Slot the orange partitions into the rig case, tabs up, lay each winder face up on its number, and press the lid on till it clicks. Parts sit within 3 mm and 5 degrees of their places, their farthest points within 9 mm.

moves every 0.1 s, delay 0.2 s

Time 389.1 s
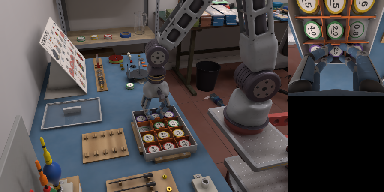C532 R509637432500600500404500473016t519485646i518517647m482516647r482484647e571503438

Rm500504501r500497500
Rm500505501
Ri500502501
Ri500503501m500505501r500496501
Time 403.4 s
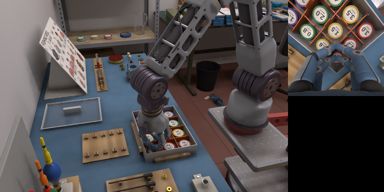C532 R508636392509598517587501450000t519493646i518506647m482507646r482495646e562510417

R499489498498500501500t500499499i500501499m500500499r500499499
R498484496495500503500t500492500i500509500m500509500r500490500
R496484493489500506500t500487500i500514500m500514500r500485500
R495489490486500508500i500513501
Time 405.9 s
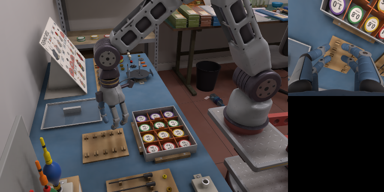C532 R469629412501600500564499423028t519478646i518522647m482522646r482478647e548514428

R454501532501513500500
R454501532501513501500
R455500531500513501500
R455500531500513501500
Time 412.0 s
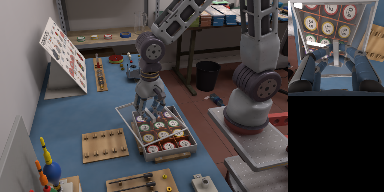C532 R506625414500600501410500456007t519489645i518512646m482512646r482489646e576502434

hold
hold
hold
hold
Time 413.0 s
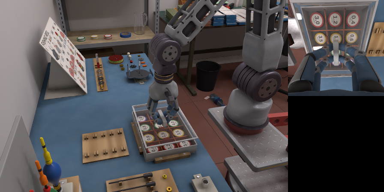C532 R514625411500600500403500474007t519489645i518512646m482512646r482489646e582501434

R501512501
R501508500499500501500
R500505500
R500504500
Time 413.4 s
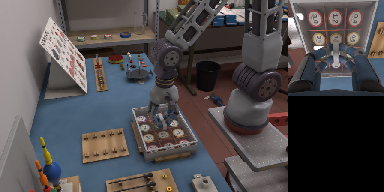C532 R514630412498600500404498474007t519489645i518512646m482512646r482489646e580501434

R500503500i500455466m500457467r500542470
R500503500
hold
hold
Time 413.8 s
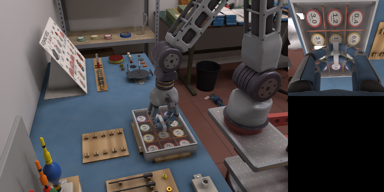C532 R514632412498600499404498474007t519489645i518512646m482512646r482489646e579501433

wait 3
R500503500
R500506500
R500508500
R500510500
R500513500501500500500i500456467m500457469r500543469
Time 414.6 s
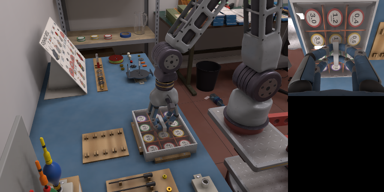C532 R514632412498600499404498474007t519489645i518511646m482511645r482488645e578502433

R501515500
hold
R500514500
hold
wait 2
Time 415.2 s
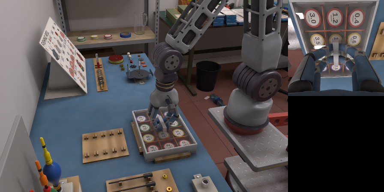C532 R514633412497600499404497474007t519489645i518511646m482511645r482488645e578502433

R500511500t500526485i500460474m500462475r500539475
R500507500t500524487i500463477m500465478r500535478
R500504500t500522489i500466480m500468481r500533481
R500501500t500516493i500474487m500475488r500525488
R500501500t500506498i500490497m500491497r500509497
Rt500500499i500499500m500499500r500501500
Ri500500499m500500499r500500499
Rt500500499i500500499m500500499r500500499
Rt500500499i500500499m500500499
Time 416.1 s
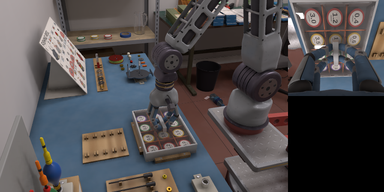C532 R514632412498600500404498474010t519486646i518513647m482513646r482486646e578502433

Rt500498500i500502500m500502500r500498500
Rt500495500i500506500m500506500r500495500
Rt500493501i500508500m500507500r500494500
Rt500495501i500508500r500493501
R500499500t500496502i500507501m500502501r500494502
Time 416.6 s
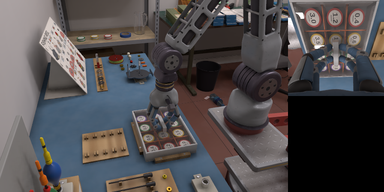C532 R514632412498600500404498474016t519483645i518516646m482516646r482484645e578502433

R501490500i500502501
R500479500t500503500i500493499m500494499r500505499
R500467500500500499500t500511496i500483495m500485495r500517494
R499460500500500498500t500501500i500498500m500501500r500501500
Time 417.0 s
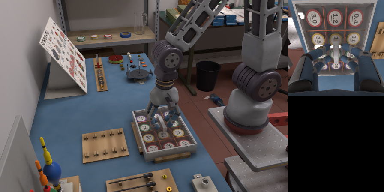C532 R515629412498600500404498474028t519479647i518523647m482520647r482478647e579501434

R500462500
R500469500501500498500i500508503
R500482499r500496501
hold
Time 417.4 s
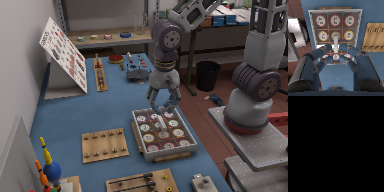C532 R514614412499600500404499474020t519482646i518517646m482518646r482482646e589499437

hold
hold
hold
hold
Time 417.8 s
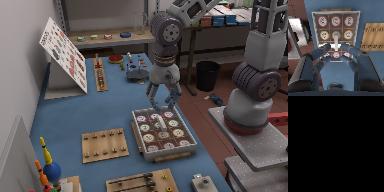C532 R514611411501600501404501474023t519480647i518520647m482520646r482480647e591499438

hold
hold
hold
hold
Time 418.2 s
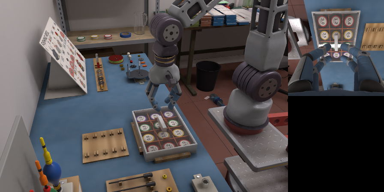C532 R514611411501600501404501474023t519480647i518520647m482520646r482480647e591499438

hold
hold
hold
hold
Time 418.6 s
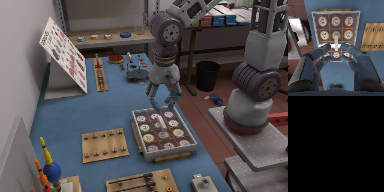C532 R514611411501600501404501474023t519480647i518520647m482520646r482480647e591499438

done
